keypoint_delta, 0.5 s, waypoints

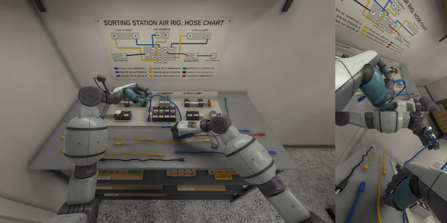R 58 627 433, -31 92 23, -92 -35 18, 8, tips 21 42 154, 34 69 155, 9 71 155. L -76 400 483, 92 33 -19, -14 -17 -98, 0, tips 24 -47 134, 28 -65 136, 9 -56 78. Base. Head 0 45. Camera 663, 0 71 71, 100 0 0

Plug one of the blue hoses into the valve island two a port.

R500500500493497501507503499t503525491i497488495m499489494 L500500500t504477486i505521484m500500501 B500500500
